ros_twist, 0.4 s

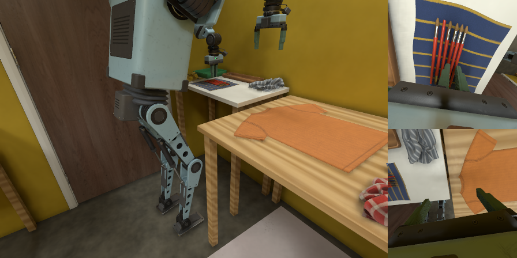R 376 -320 1038, 0 0 -100, 0 -100 0, 110. L 425 80 856, -1 0 -100, -99 12 1, 13. Base. Camera -471 -869 1127, 54 72 -44, 78 -62 -6

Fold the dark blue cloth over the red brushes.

right_twist: {linear: {x: 0.000, y: 0.000, z: 0.000}, angular: {x: 0.00, y: 0.00, z: 0.00}}
right_gripper: {position: 0.110}
left_twist: {linear: {x: 0.129, y: 0.075, z: -0.012}, angular: {x: 0.00, y: 0.00, z: 0.00}}
left_gripper: {position: 0.024}
cmd_vel: {linear: {x: 0.000, y: 0.000}, angular: {z: 0.000}}
